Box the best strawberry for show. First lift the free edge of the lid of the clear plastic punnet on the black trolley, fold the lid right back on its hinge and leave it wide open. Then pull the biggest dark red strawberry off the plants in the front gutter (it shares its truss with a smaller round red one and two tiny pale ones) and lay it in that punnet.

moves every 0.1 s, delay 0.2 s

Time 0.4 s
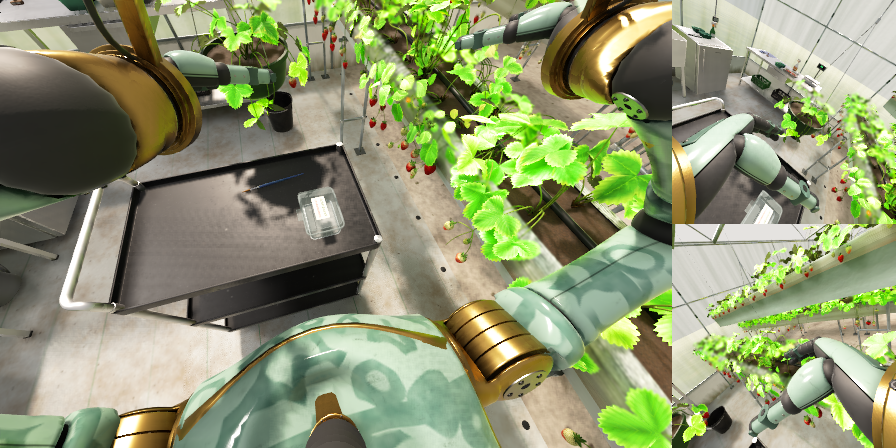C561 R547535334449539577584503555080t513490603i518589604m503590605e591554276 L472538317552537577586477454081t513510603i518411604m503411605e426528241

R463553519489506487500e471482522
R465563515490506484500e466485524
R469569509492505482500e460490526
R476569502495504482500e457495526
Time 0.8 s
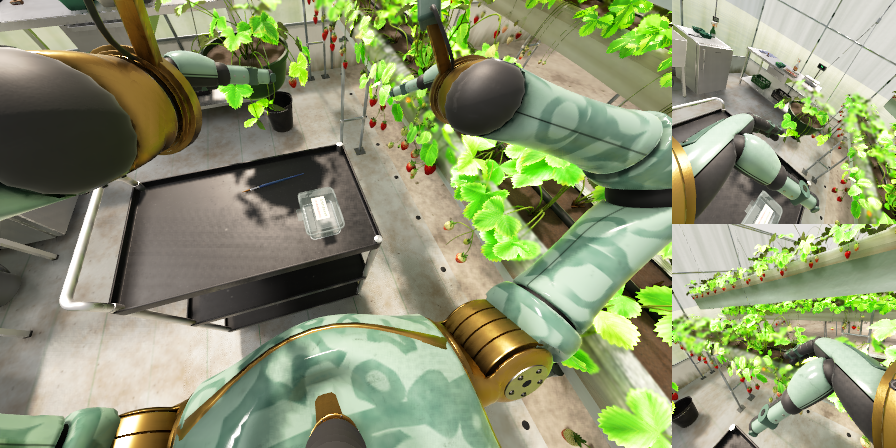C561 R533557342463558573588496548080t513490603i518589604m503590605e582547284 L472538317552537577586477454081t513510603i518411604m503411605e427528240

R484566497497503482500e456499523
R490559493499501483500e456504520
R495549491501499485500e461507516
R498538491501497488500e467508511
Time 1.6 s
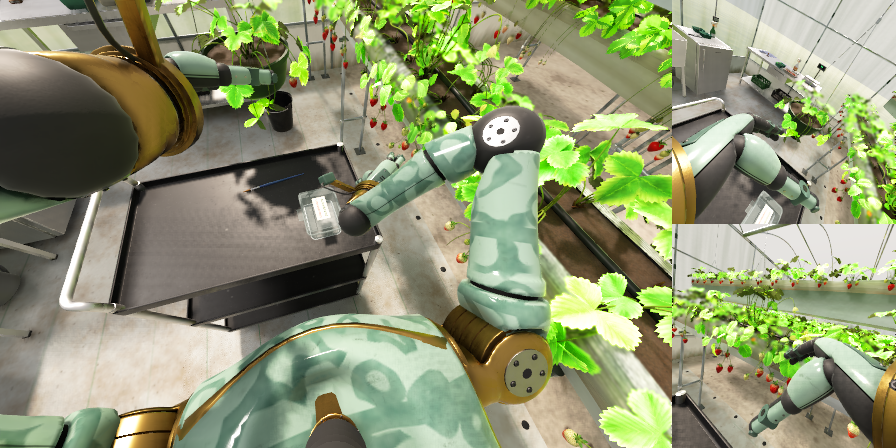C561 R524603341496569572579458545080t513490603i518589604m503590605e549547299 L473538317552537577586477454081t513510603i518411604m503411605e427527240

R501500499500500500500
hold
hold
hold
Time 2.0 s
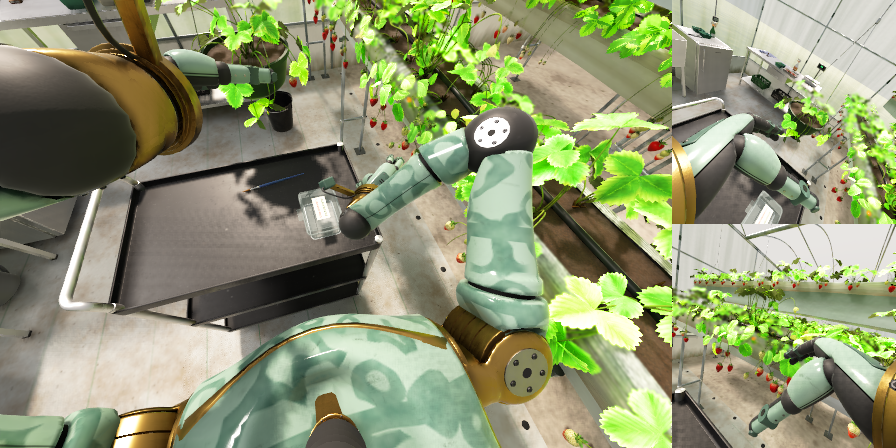C561 R525604341496569572578457546080t513490603i518589604m503590605e547547300 L473538317552537577586477454081t513510603i518411604m503411605e427527240

hold
R500499497
hold
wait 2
R499503498499497498500t500508501i500492501m500492500e494497499 L494510502498498496500t500492501i500508501m500508500
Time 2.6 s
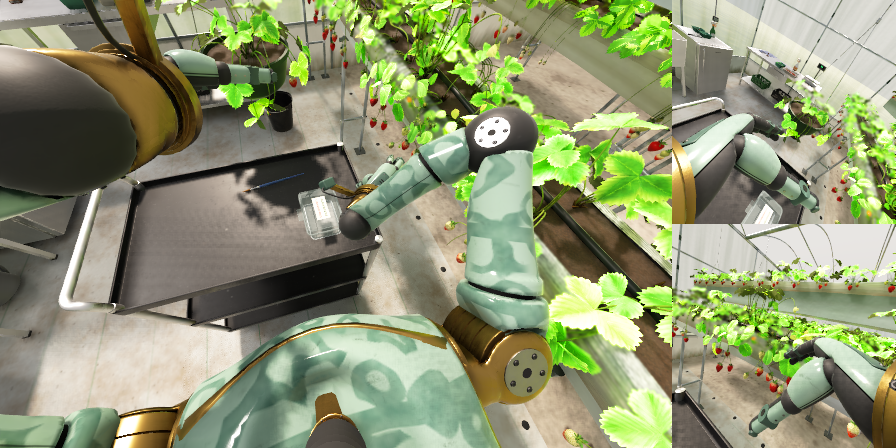C561 R525603340496569572578457546080t513490603i518589604m503590605e547547300 L473538317552537577586477454081t513510603i518411604m503411605e427527240

R498507497499493496500t500512501i500488501m500488500e491495498 L486521506495495491500t500488501i500512501m500512500
R497509497499490494500t500512501i500487501m500488500e493498499 L481528509494493488500t500488501i500513501m500512500
R497510497498489494500t500512500i500489500m500488500 L480532510493492486500t500488500i500511500m500512500
R497511497498489494500t500504500i500498500m500499500 L480533510492492486500t500489500i500511500m500512500
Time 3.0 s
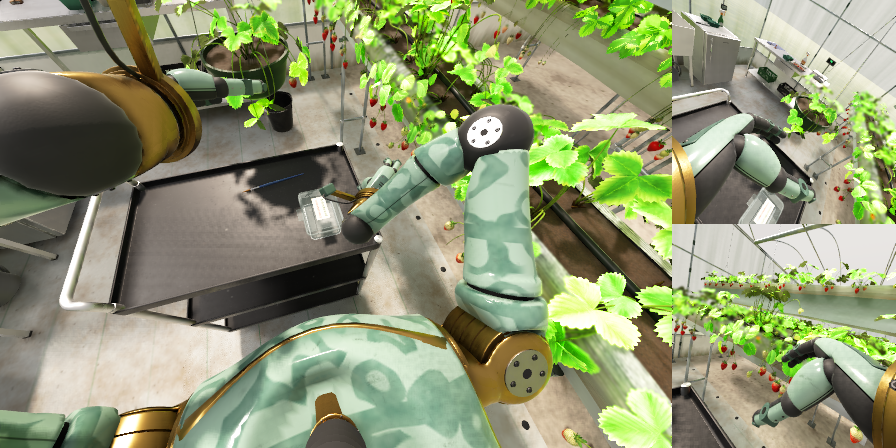C561 R524606340494570571573454551068t513499605i518579606m503581605e545546299 L469544319551536578585467459068t513501605i518421606m503420605e425529241

R498511496498489493500t501517499i500490499m500495499 L480532510492493486500t500489500i500510500m500512500
R498511496498489493500t500501500i500501500m500499500 L480532510493493486500t500489500i500511500m500512500
R497511496498488493500t501515498i500491499m500493499 L481533510493492487500t500490500i500512500m500512500
R497511496498488493500t500496500i500501500m500497500 L482534509492492487500t500490500i500514500m500512500
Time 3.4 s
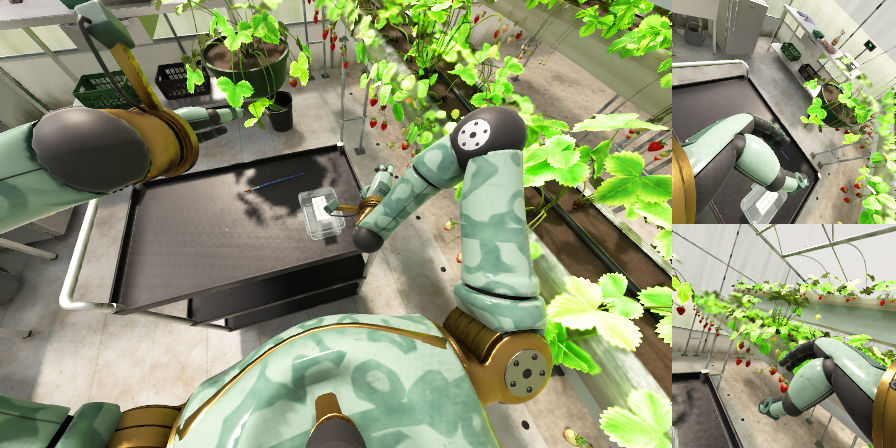C561 R523610339489573567558449564047t513512605i518569605m503573605e544547299 L460559324550533580579445474042t513488605i518434606m504434605e420535244

R498511496498489493500 L484534507492492486500t500490500m500512500
R498510497498489493500 L488535506492492486500t500489500i500507500m500506500
R497510497498488494500 L492536505492492486500t500496500m500504500
R498511497498488494500 L495538503493492487500t500495500
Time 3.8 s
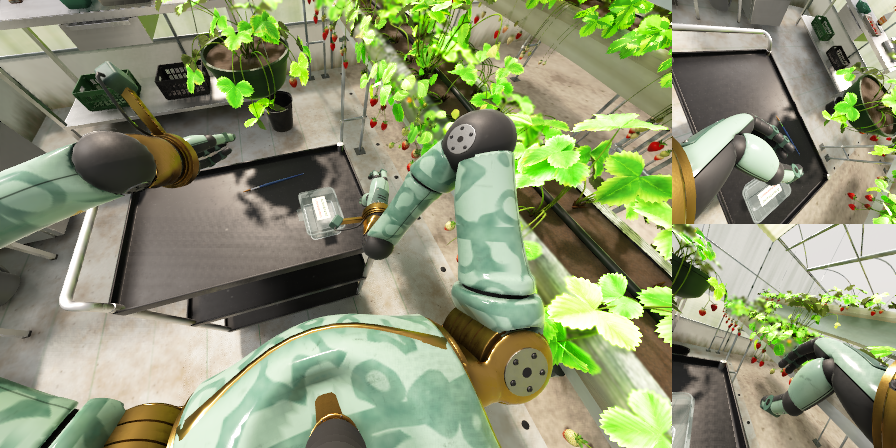C561 R521616337486576563539446575046t513511605i518569605m504570605e543548300 L452574329547533582567427490015t513476605i518449606m504449606e415542247

R498511497498489493500 L498540502493492487500t500495498i500504498m500503499
R498511497498489493500 L502541500492493486500t500498499i500501499m500501499
R498511497498488494500 L505542499492493486500
R497511497498488494500 L508543497493492486500t500501501
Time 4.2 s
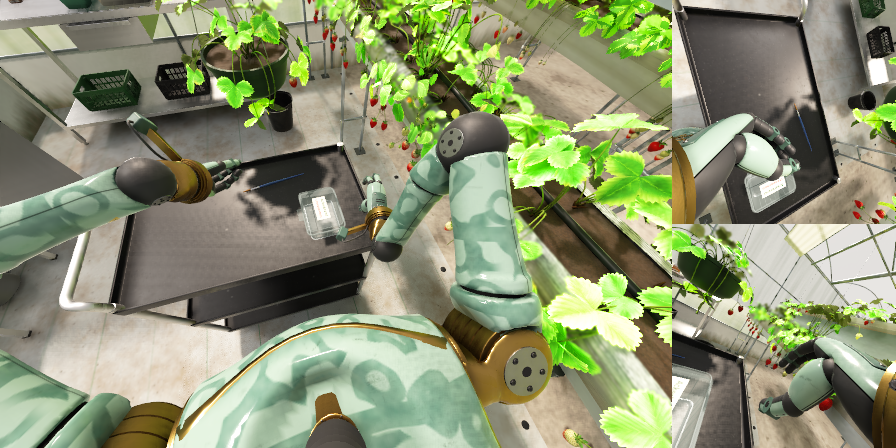C561 R519621336483580558519445582048t513509605i518570605m504570605e541549300 L450592331544532584550414507005t513470604i518453605m504452605e412549251

R497511496498489493500 L511545495493492486500
R498511496498489493500 L513546494492493487500
R498511497498488493500 L514546494492493487500e503526515
R498511497498488493500 L515546494492492486500e503531514
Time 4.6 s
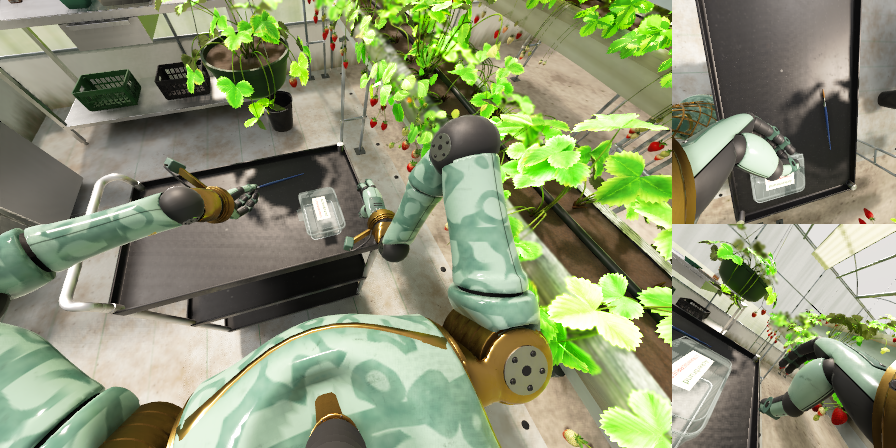C561 R518626335482584552499447585048t513509605i518570605m504570605e540551301 L453611330541533585529407522006t513470605i518452605m504452605e412557256

R497510497498489494500 L516546493492492486500e505530513
R497510497498490494500 L515546493493493486500
R498509497498490494500 L514544493493493487500
R498507497499491495500 L512536493494494489500
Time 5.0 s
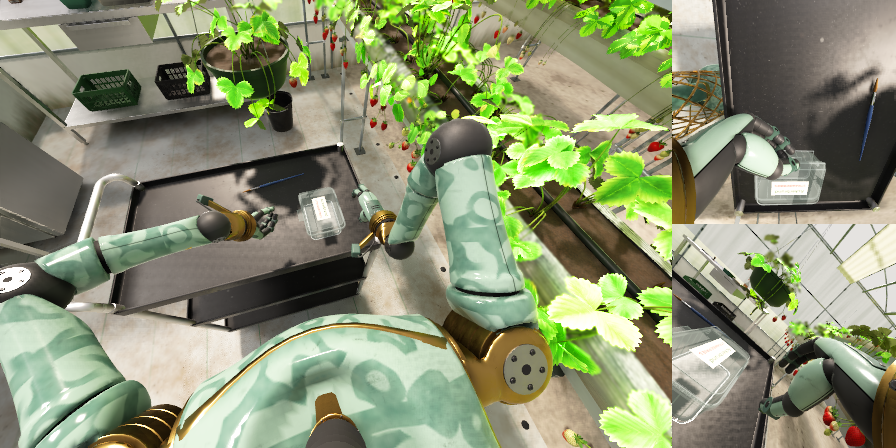C561 R516631334481587546478451584048t513509605i518570605m504570605e539552301 L459632328538534586505407535006t513470605i518452605m504452605e413569262

R498506497499494497500 L510527494496496492500
R500503498499497498500 L505515496498498496500
hold
R500500499 L501500498
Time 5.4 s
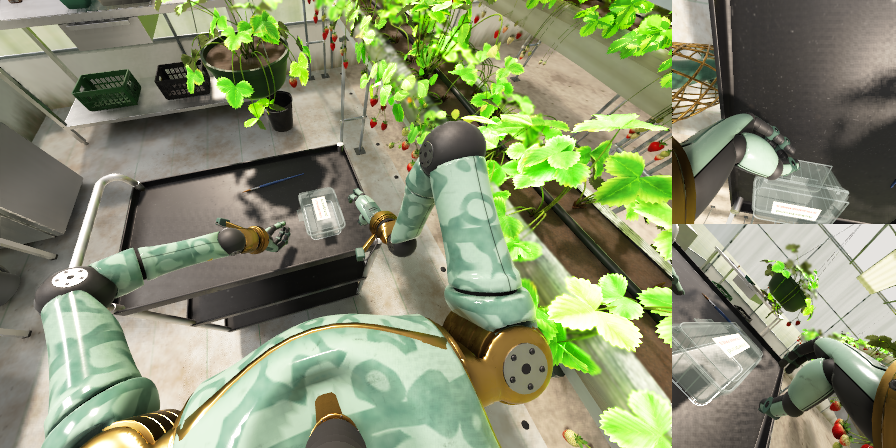C561 R516634333482589542466455582048t513509605i518570605m504570605e538553301 L464647326537535586488410542006t513470605i518452605m504452605e416580264

hold
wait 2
L501499497
hold
hold
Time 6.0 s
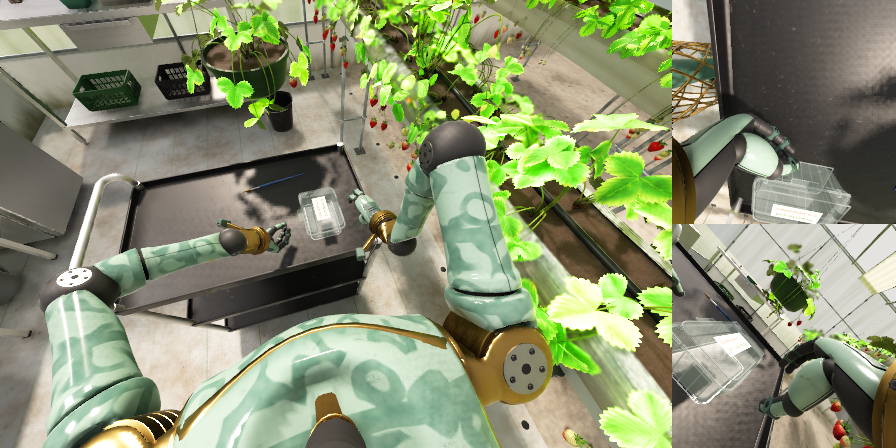C561 R516634333483589542465455582048t513509605i518570605m504570605e537553301 L464647326537535586488410542006t513470605i518452605m504452605e416581265

hold
R499509501 L506505502
R497520505 L511511508500499500500
R497528507500499500500 L513514511
R497530508 L514513512500499500500
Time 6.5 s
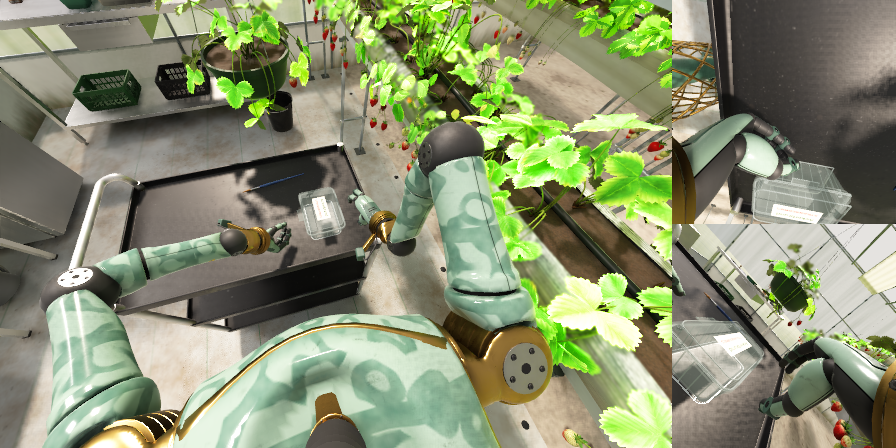C561 R515636334483589542465455582048t513509605i518570605m503570605e537555302 L465648327537535586488410542006t513470605i518452605m504452605e417582266

R495527507 L512509509
R494522504 L510505504
R493514500500499500500 L509502501
R491506497 L509501500
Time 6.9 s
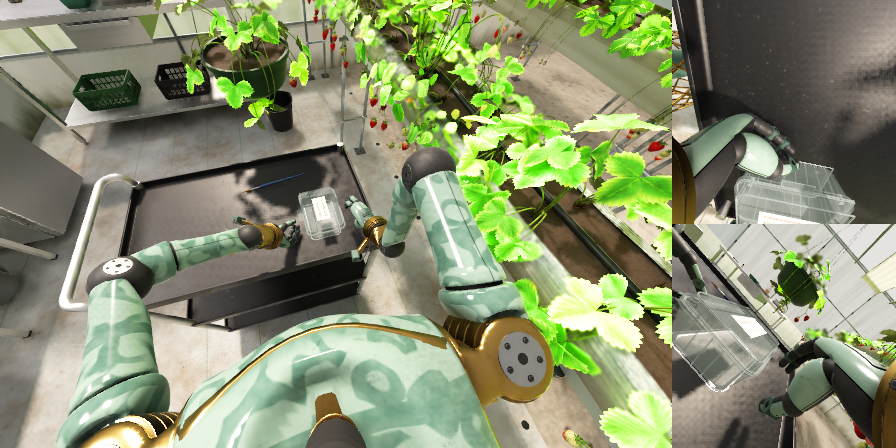C561 R513648337482589542465455582048t513509605i518570605m504570605e535567304 L470653332535536586488410542006t513470605i518452605m504452605e424586270

R490502497 L509500500
R490501497 L508500499
L506500498
R497500498 Lm500499501
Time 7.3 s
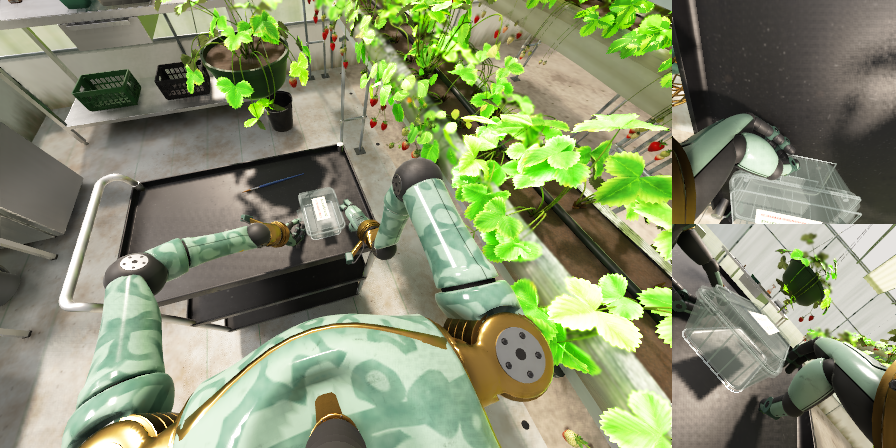C561 R509652338482589541464455582048t513509605i518570605m504570605e533571305 L474654334535536587488410542006t513470605i518452605m504452605e427587272

hold
hold
Lt499507500m500501500
Lt498519499m500500499
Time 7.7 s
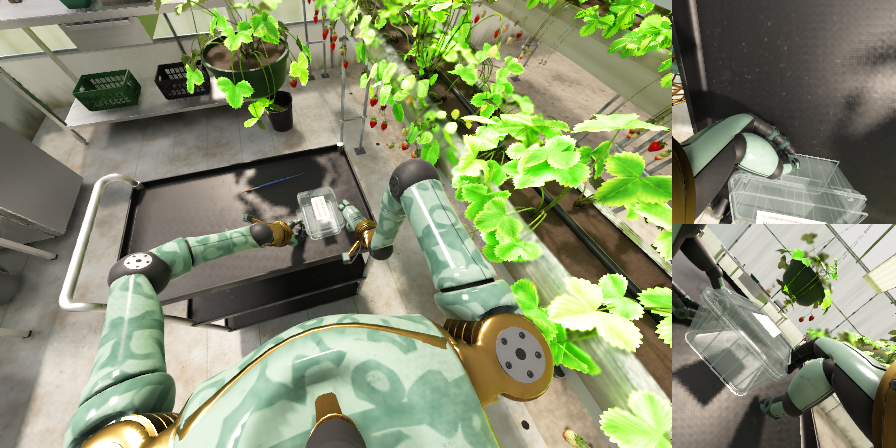C561 R508652338482589542465455582048t513509605i516570605m504570605e532571304 L474655334535536587488410542005t514470605i518452605m504452604e428587272

Ri503500500 Lt498520499
Lt499520499m500498501
Ri503499500 Lt499514499
Ri504499500 Lt499511499
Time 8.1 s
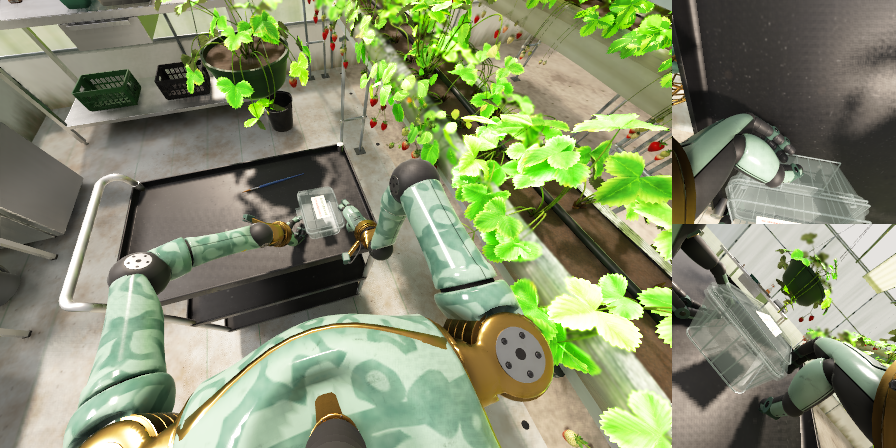C561 R508652338482589542465455582048t513509605i516570605m503570605e532571305 L474655334535536587488410542017t513482604i518452605m504454602e428587272

Ri504498500 Lt499508499
Lt498502500
Ri504498501 L503499499500500499500t498497501
Ri504498501 Lt499496501
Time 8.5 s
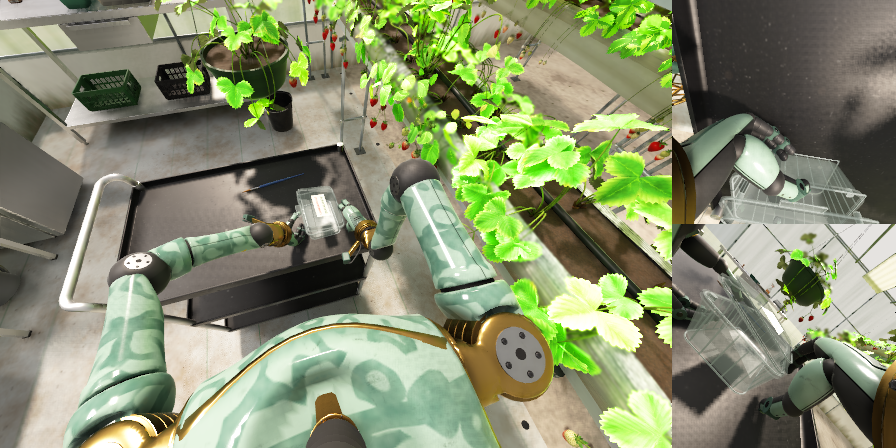C561 R508652338482589542465454582049t513509605i516571605m504570605e532571305 L474655334535536587488410542033t512497603i518452605m504451604e428587272

hold
Ri504498500
hold
Rt500496500i504504500m500505500 L503498498
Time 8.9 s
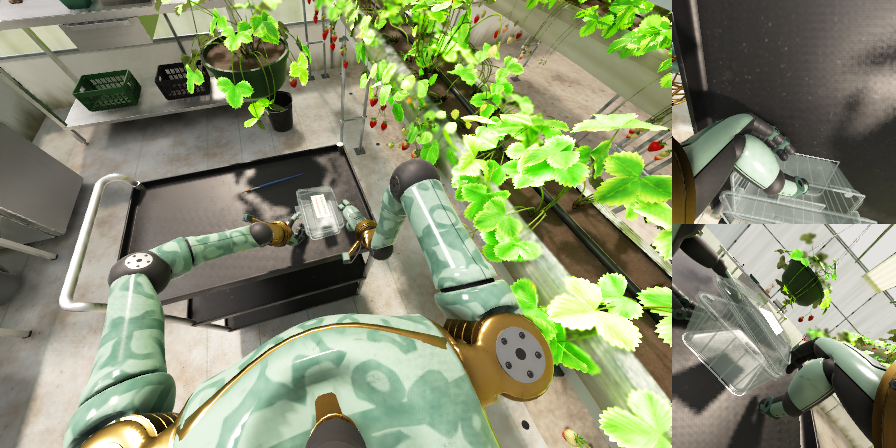C561 R508652338482589542465454582048t513509605i518570606m504570605e532571305 L474655334535536586488410543030t511494604i518452605m505451604e428587273

R501500498t500491500i504510500m500509500 L501498498501501501500
R504500498i504511500 L498497498502501503500
R507499499i503508500 L497494498504502506500
R509498499 L497492498505504510500
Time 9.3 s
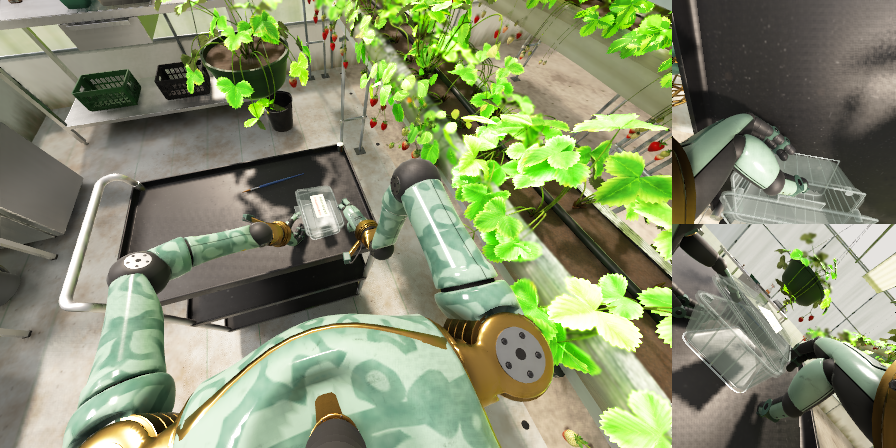C561 R509652338482589541465455582060t513503605i520576606m503576605e532571305 L474655334535536586489410542029t511493604i518452605m504451604e428587272

R509496498501500500500i497500500 L497490499505505513500
R508494497502501501500i496497500 L498489499506506515500
R505492495503502501500 L498488500506506516500
R503491494503503500500 L498488501506506515500
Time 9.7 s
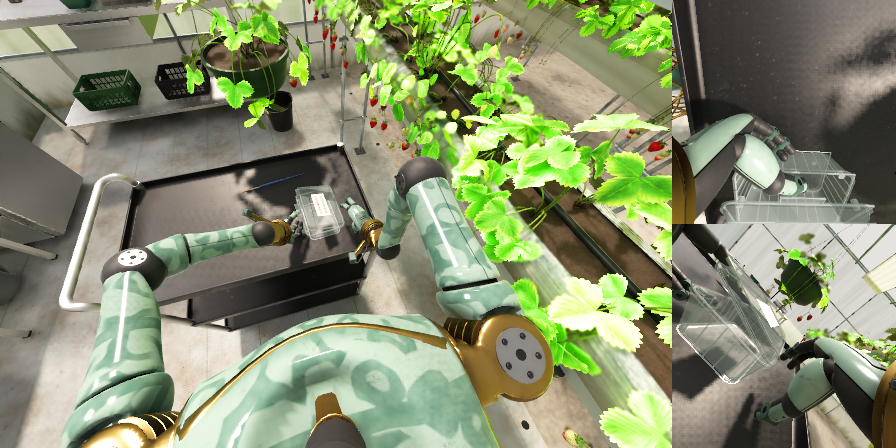C561 R512651338482589542464454581067t513500605i520581606m503579605e534570305 L472651335535536587507407536029t511494604i518452605m504452604e428584273

R503490492504503501500 L500488501505505512500
R503488491505504502500 L501487501504504509500
R503486490505505502500 L503486500502502505500
R501485489506505501500 L506486500501501502500
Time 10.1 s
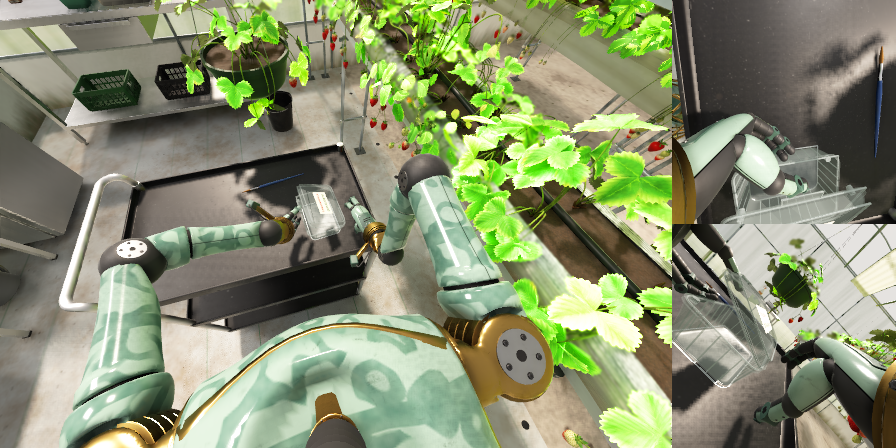C561 R514647335482586548469449580066t513500605i518579605m503579605e535569305 L472645336535536587529408526029t511494604i518452605m504452604e430580275

R497485489506505501500 L507486500
R493486489505505502500 L508487500
R489488490505504502500 L508487501
R486489491505504501500 L506488500
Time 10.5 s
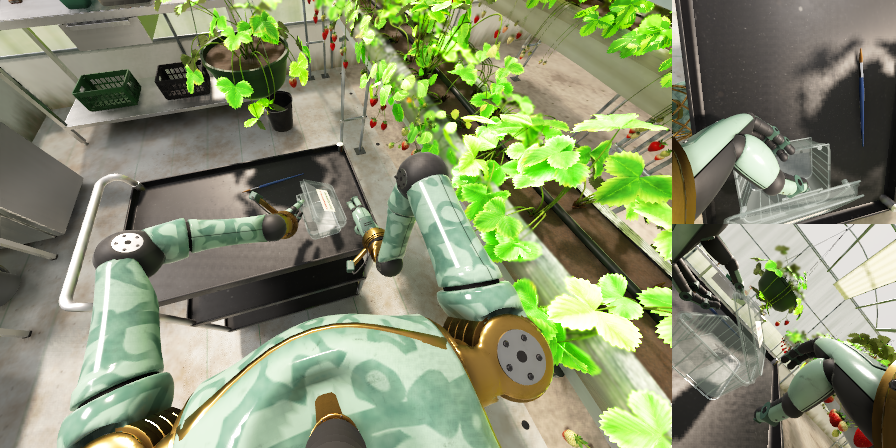C561 R514640331484581556476442578066t513500605i518579605m503579605e534568305 L474639337535536587532409525029t511494604i518452605m504452604e431576276

R485490491504504501500 L499494495501501500500
R485490491504503502500 L492499491502503499500
R485491492504502501500 L489499489504506498500
R485492493503502501500 L490497488506510498500
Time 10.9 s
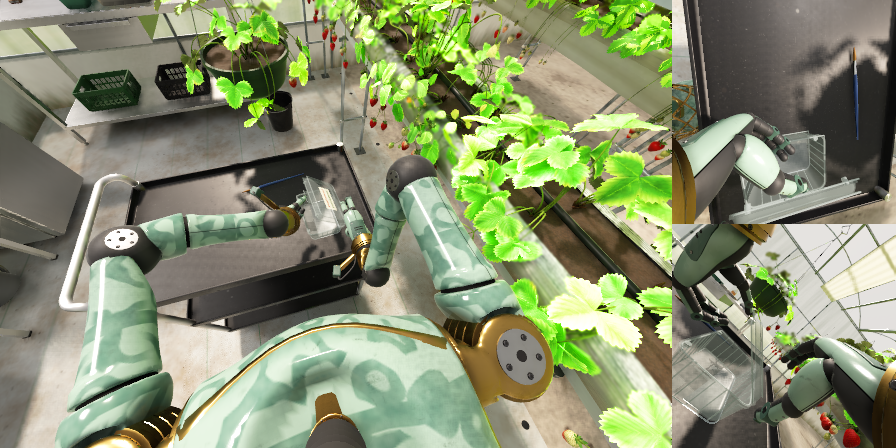C561 R508635328486577562483436575066t513500605i518579605m503579605e530569304 L476635336536535587533408523029t511494604i518452605m504452604e432573276

R485493493 L493494487507513497500
R486494494501501500500 L495492486508515496500
R487494495 L498489486508516497500
R487494496 L501487488508516497500
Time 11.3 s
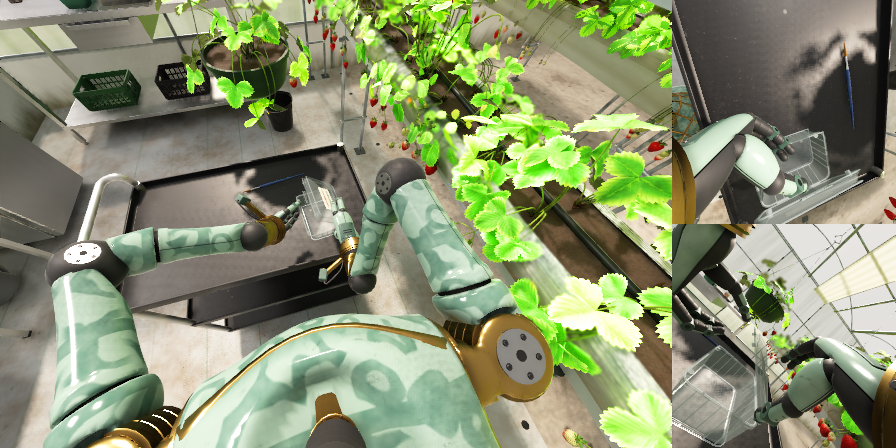C561 R502632326487575565485433573066t513500605i518579605m503579605e526569303 L473633331551525582531405509029t511494604i518452605m504452604e423573271

R487495496 L503487489509515496500
R488495496 L503487488509515496500
R489496496 L503486488508515497500
R491496497 L503486489508515497500
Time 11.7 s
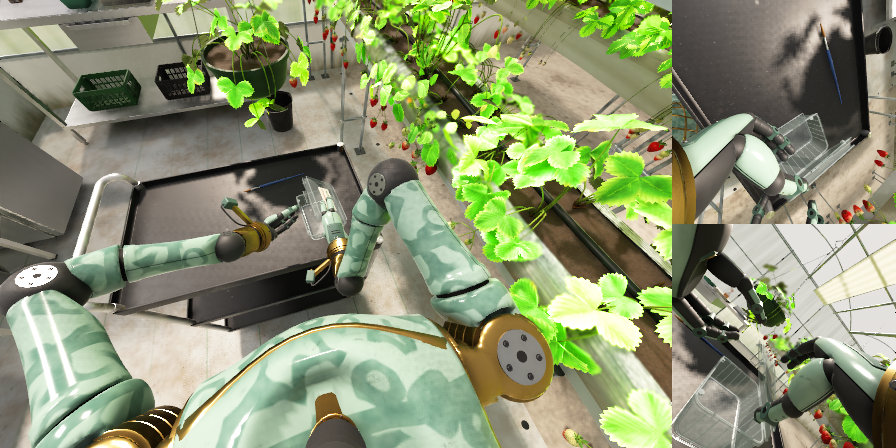C561 R495629324488574566485433573066t513500605i518579605m503579605e523568301 L473627326571512570526404490029t511494604i518452605m504452604e414573264

R494497498 L503487491508514497500
R496498498 L504489491507513497500
L503491493506510497500
L502494495504507498500
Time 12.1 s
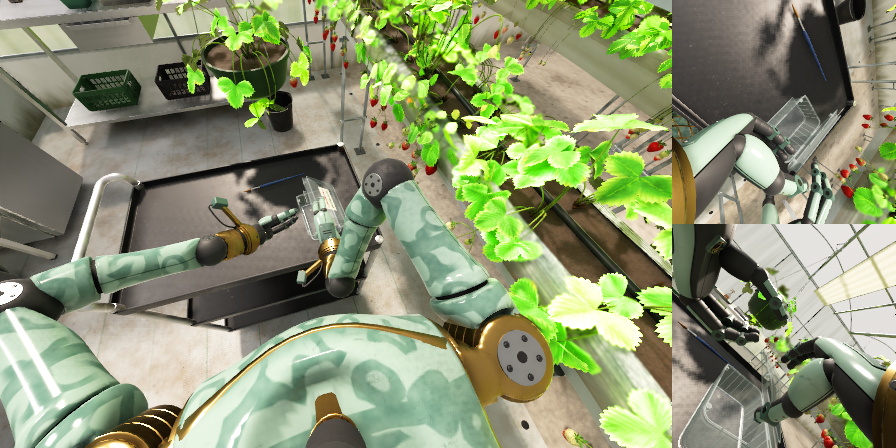C561 R491628324488574566485433573066t513500605i518579605m503579605e521567300 L475621321585500553517405474029t511494604i518452605m504452604e410572258

L502497497
L502499498501501500500
L502500499
hold
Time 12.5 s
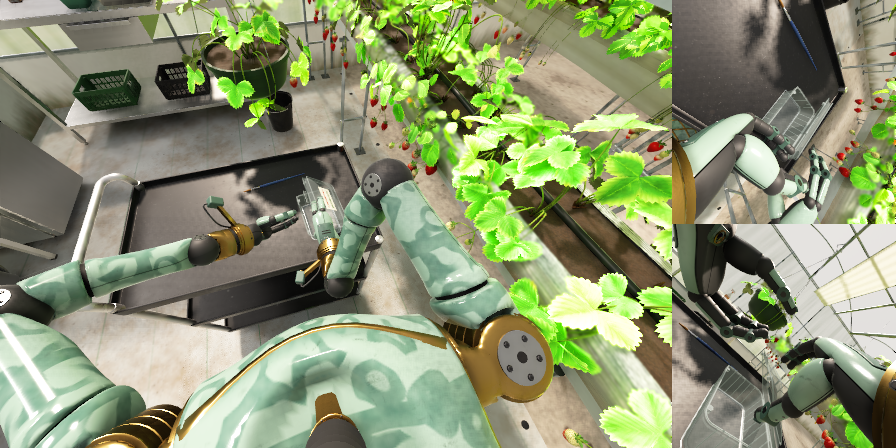C561 R491628324488574566485433573066t513500605i518579605m503579605e521566300 L475618319589496546512406468029t511494604i518452605m504452604e409571256

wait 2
L502500499
R502500499
L502500499
hold
L502500499
hold
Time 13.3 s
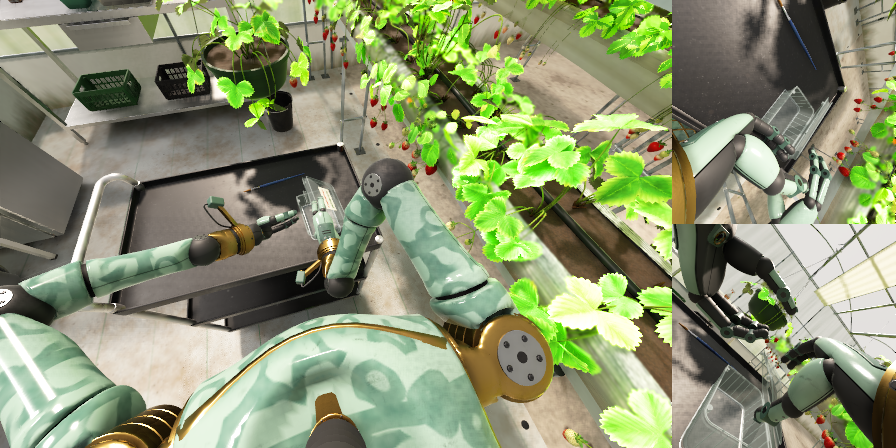C561 R491628323488574566485433573066t513500605i518579605m503579605e521566300 L476619320589496545512406467029t511494604i518452605m504452604e409572256

Lt504498501i500496501m500499500
Lt526485500i501479502m500488504
Lt544465490i503453495m500459505
Lt543447474i504440481m500437493
Lt519439462i503455480m500440482
Lt493449466i502476484
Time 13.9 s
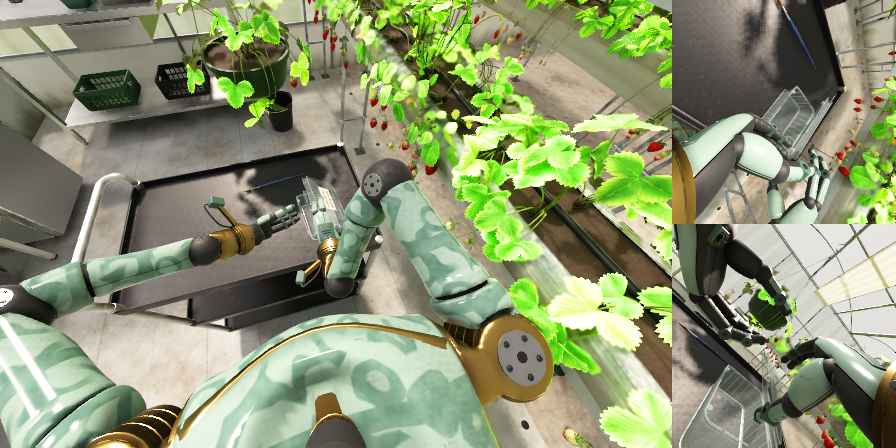C561 R491628323488574566485433573066t513500605i518579605m503579605e521566300 L476619320589496545512406467035t536481605i519430607m504437609e409572256

Lt486470480i501491492
Lt487487492i500494494m500492492
Lt493496499i500495495m500493493
R501500500 L506502501t497498499
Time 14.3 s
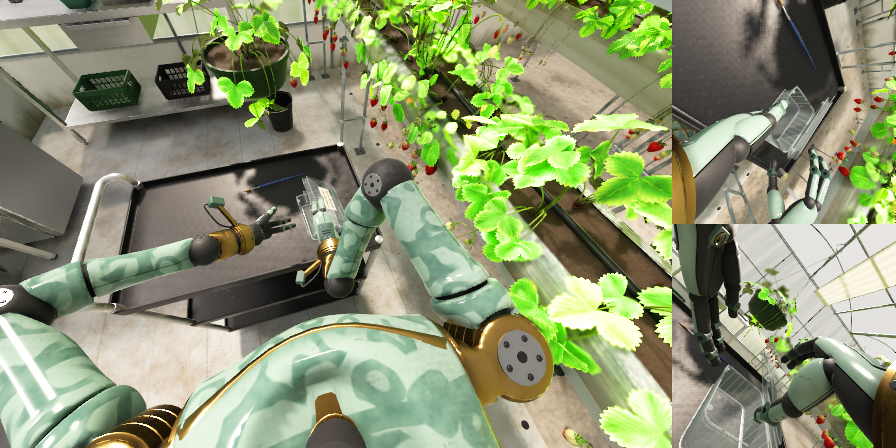C561 R491628323488574566485433573066t513500605i518579605m503579605e521566300 L476619320589496545512406467023t554417564i522384587m504378592e409572256

R500501503500499501500 L513505505500499500500t498499500
R499502506 L520509510500497500500i500499499
R499502507500498500500 L527512513500496500500i500499498
R498502507 L527514514500497500500
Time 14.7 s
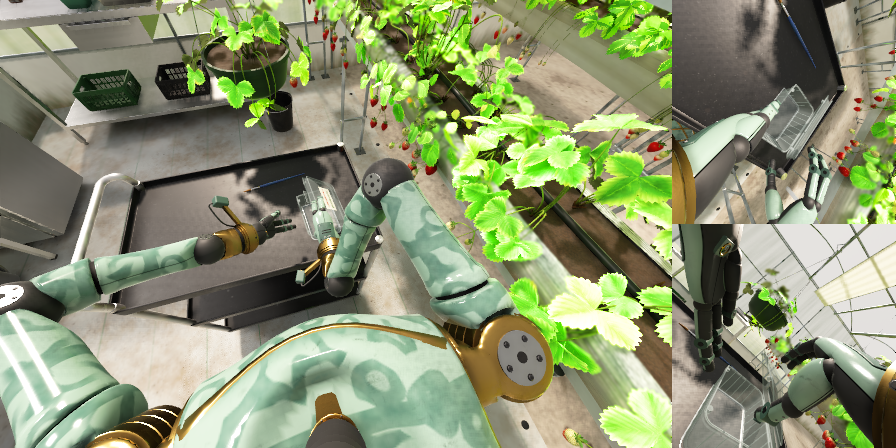C561 R491628324487574566485433573066t513500605i518579605m503579605e521566300 L478620321589496546512406467025t547413562i522379581m504371585e410573258

R498502508500498500500 L523516514500498501500
R497502507500498500500 L517518513500498501500t501500500i500499499
R497501507500498500500 L512519512
R498501506 L509520511
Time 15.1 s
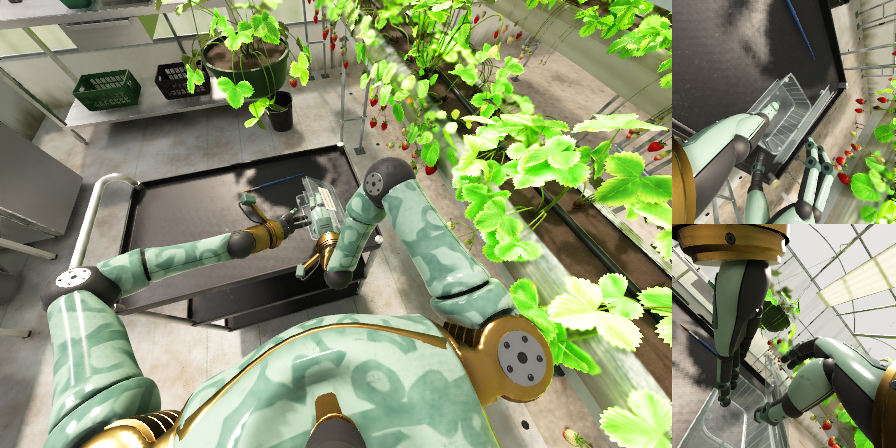C561 R489629328485574565483433573066t513500605i518579605m503579605e521566300 L488626328587496549514406468025t546413563i522380582m504371585e417582266

R498502505500499500500 L508520511i500499498
R501498504 L506518509t499499500
R508491503 L504513505
R513486503 L502507501t501500500i500499499
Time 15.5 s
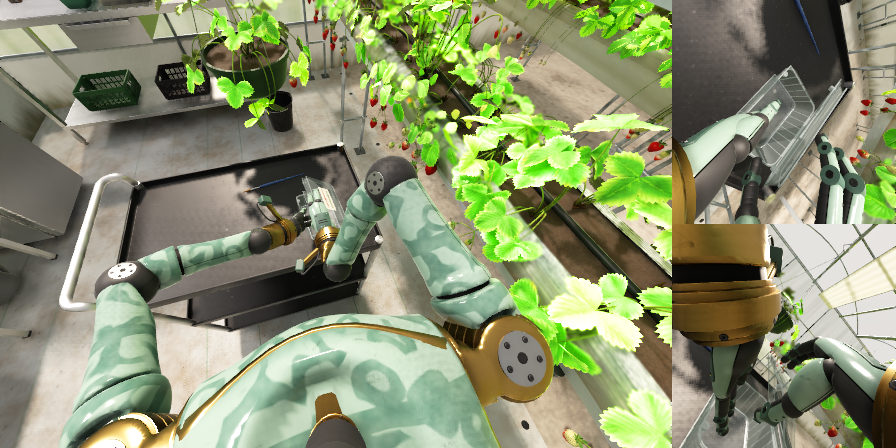C561 R488630331484575565481433572066t513500605i518579605m503579605e522566300 L493635334586496550514406468026t548413563i522379581m504371585e425590270

R515485504 L501504499t501500500m498499498
R516487506 Lm497498498
R517488506 Lt501500500i500498498m497497497
R518490506 Lt499500500m496496495
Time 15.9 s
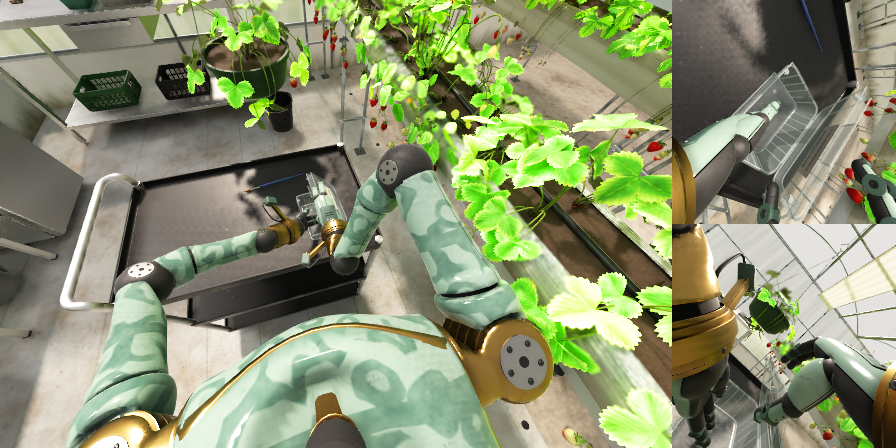C561 R492624333484575565481433572066t513500605i518579605m503579605e526560302 L494638336586496550515407467024t548413562i522380582m506374589e427592271

R519492506 Lm496497496
R520493506e518493501 Lt499500500m496496495
R521495506 Lt501500500m496493492
R520498506 Lt498499500
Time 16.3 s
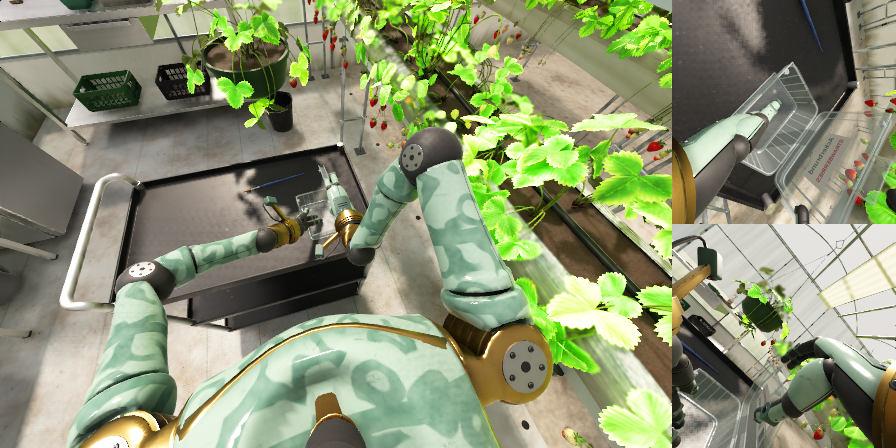C561 R499620336484575565481433572066t513500605i518579605m503579605e532554302 L494638336586496550515407468024t548413562i522379581m505375590e427592271

R517499505 Lm496492491
R514501504 Lt499500500m496492490
R513502504 Lm496491490
R513503504 Lm496491489
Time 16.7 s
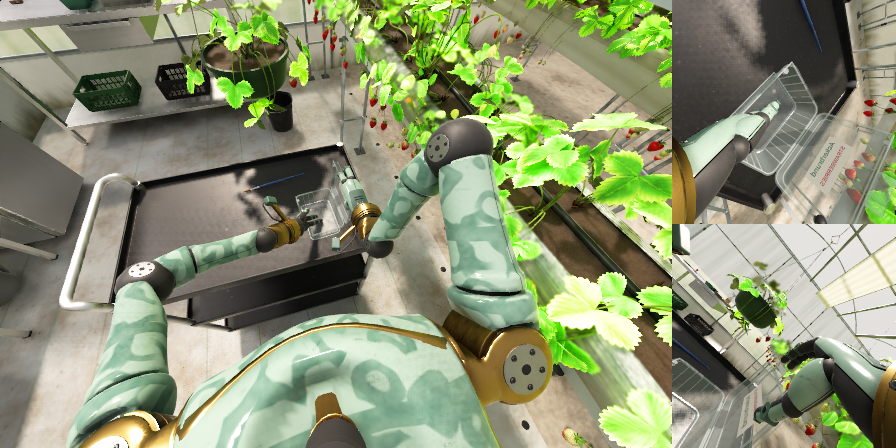C561 R508618339483575565481433572066t513500605i518579605m503579605e539552302 L494638336586496550515407467023t546412562i522379581m504375589e427592271

R512503503 Lm496491489
R508503502
Lm495490488
Lm495490487
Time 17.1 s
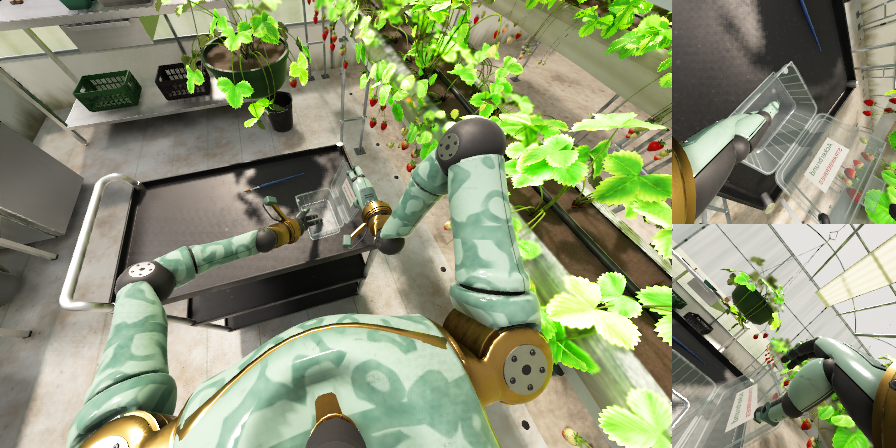C561 R513620341484575565481433572066t513500605i518579605m503579605e543552302 L494638336586496550515407467024t546413562i522379581m504374589e427592271

R500500499
Lm495489484
Rt499500500 Lm495488483
R498499496t499508500i500492500m500494501 Lm495488482
R494497490t499510500i500489500
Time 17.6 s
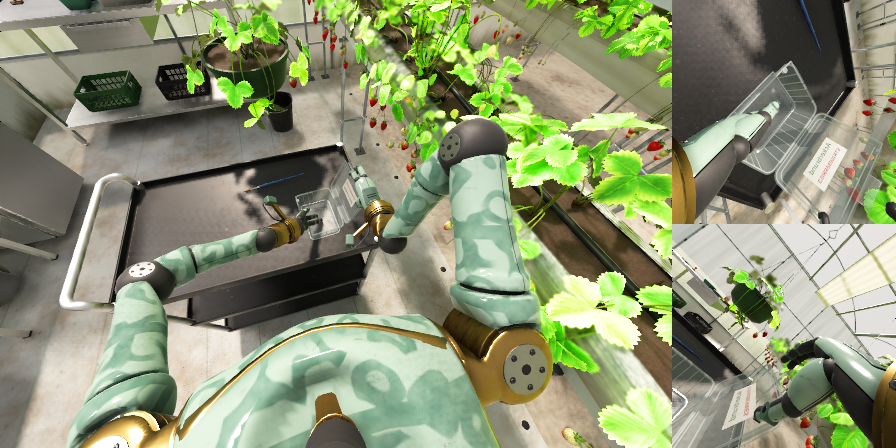C561 R514620342484575565481433572066t514500605i518579605m503579605e543553303 L494638336586496550515407467024t547413562i522379581m504374589e427592271

R494493485501500501500t500504500i500496500m500495500 L498500498m495490485
R499491482502500503500t500503500i500496500m500495500 L497493499m494489484
R502489488504500506500t500502500m500499500 L496486497
R500488501507501511500t501515499i500490499m500496499 L495481491499501500500
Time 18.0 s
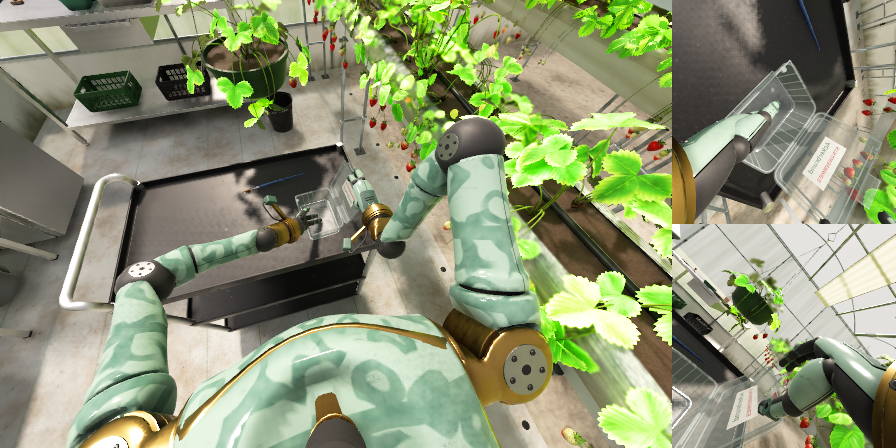C561 R513618338483574565482433572052t513507605i518571606m503573606e542552302 L494637336586496550515407467025t547413562i522379581m504371586e427592272

R498488510508502514500t500501500i500499500m500499500 L493475485m501501502
R499488513509502515500t501514498i500491499m500492499 L490471481m504506510
R501488514509501516500t499495500i500504500m500499500 L486470477m505508512
R503489514509501517500 L481471474
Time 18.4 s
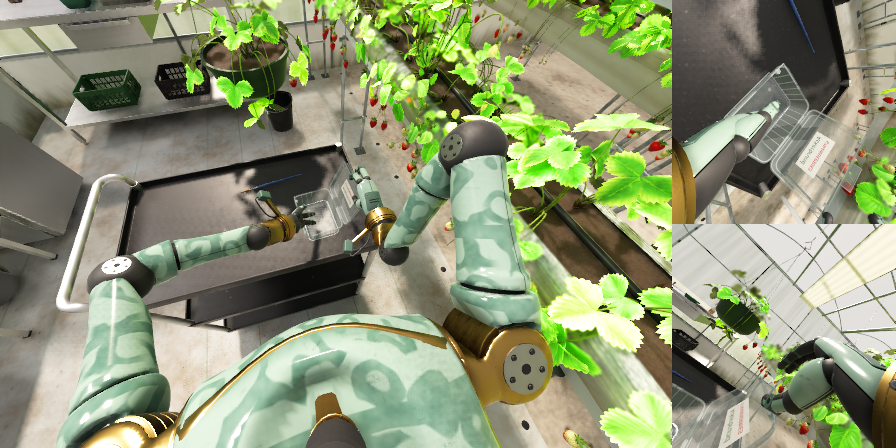C561 R513613338474565571494425566039t513515605i518565605m504570605e544554302 L492629333587497550515406468030t547413562i522379581m499363573e422584269

R505490515508500516500 L476473473
R506491517508499516500 L470475471m500501502
R508493518508499516500 L466475469m500501501
R510494517507498517500 L464476468
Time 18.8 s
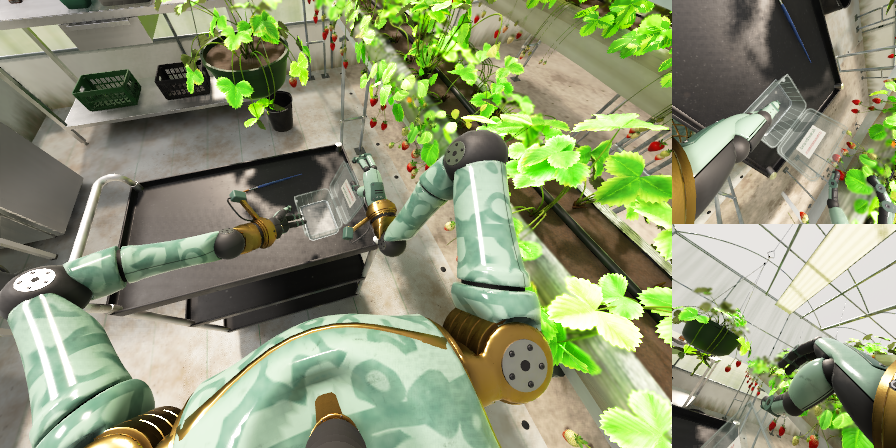C561 R514608345461547579514418556044t512511605i518568605m504568605e548558304 L483617323587497550515406468026t547413562i522379581m504370585e412573261

R512496517507497517500 L466477469
R513499517506497516500 L469477471
R514502516505496516500 L475481476
R515504516505495517500 L482486483
